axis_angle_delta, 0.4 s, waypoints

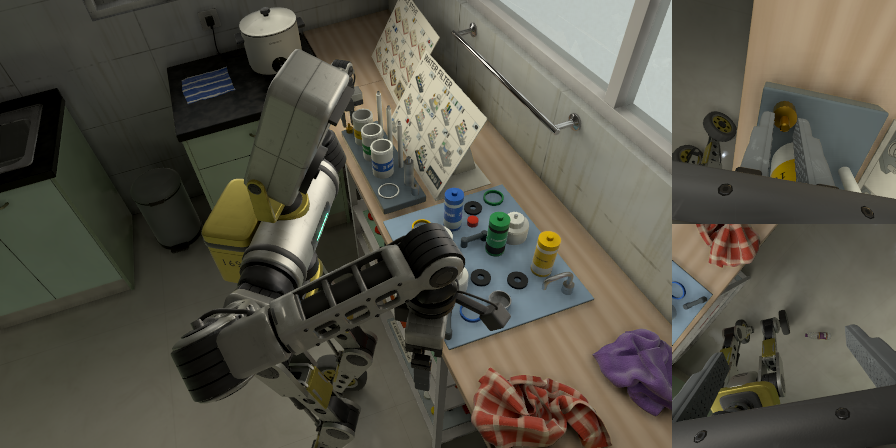R 368 -270 479, 0 0 -100, 0 -100 0, 110. L -59 760 73, 0 0 -100, 85 53 0, 20. Base. Camera 412 -639 1158, -26 63 -74, 96 26 -12

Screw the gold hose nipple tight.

right position: 0.0 0.0 0.0
left position: 0.0 0.0 0.0; rotation: 0.00 0.00 1.00 50.2
base: 0.0 0.0 0.0
